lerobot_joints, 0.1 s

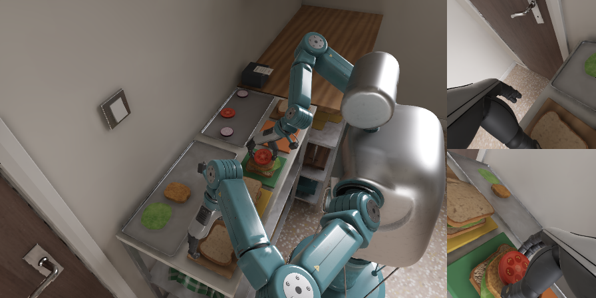R joints 131 15 -107 128 -111 75 -71, 425 0 65, -1 0 -100, 98 18 -1, 65, tips 15 5 124, 21 85 126, 4 85 126. L joints 147 73 -115 120 86 -111 117, 435 403 138, -4 -20 -98, -22 -95 20, 96, tips 15 12 123, 21 -105 124, 4 -106 125. Torso joints 195. Base. Camera 199 718 864, 34 -62 -71, -90 -44 -4
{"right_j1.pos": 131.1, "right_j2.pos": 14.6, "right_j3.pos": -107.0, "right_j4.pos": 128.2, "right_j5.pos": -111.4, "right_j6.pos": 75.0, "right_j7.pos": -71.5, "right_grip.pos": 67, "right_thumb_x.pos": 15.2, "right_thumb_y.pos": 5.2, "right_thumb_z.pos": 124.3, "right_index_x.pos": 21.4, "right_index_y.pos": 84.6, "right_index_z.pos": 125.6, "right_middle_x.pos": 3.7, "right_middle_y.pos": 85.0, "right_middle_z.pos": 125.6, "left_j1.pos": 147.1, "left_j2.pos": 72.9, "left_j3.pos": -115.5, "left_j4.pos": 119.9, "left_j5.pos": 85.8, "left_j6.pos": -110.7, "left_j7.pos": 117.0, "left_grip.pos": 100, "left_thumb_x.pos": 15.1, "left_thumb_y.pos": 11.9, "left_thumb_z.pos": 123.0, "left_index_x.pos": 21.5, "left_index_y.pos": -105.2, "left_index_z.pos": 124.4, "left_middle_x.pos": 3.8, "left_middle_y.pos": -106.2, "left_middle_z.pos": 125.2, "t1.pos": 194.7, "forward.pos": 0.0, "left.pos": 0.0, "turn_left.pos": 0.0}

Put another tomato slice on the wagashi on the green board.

{"right_j1.pos": 130.2, "right_j2.pos": 14.0, "right_j3.pos": -107.6, "right_j4.pos": 128.4, "right_j5.pos": -112.8, "right_j6.pos": 75.0, "right_j7.pos": -70.4, "right_grip.pos": 52, "right_thumb_x.pos": 15.2, "right_thumb_y.pos": 9.7, "right_thumb_z.pos": 124.4, "right_index_x.pos": 21.4, "right_index_y.pos": 81.9, "right_index_z.pos": 125.6, "right_middle_x.pos": 3.7, "right_middle_y.pos": 82.8, "right_middle_z.pos": 125.4, "left_j1.pos": 147.1, "left_j2.pos": 73.0, "left_j3.pos": -115.5, "left_j4.pos": 120.0, "left_j5.pos": 85.8, "left_j6.pos": -110.7, "left_j7.pos": 117.0, "left_grip.pos": 100, "left_thumb_x.pos": 15.2, "left_thumb_y.pos": 12.0, "left_thumb_z.pos": 123.0, "left_index_x.pos": 21.4, "left_index_y.pos": -105.0, "left_index_z.pos": 124.6, "left_middle_x.pos": 3.8, "left_middle_y.pos": -106.4, "left_middle_z.pos": 125.2, "t1.pos": 194.6, "forward.pos": 0.0, "left.pos": 0.0, "turn_left.pos": 0.0}
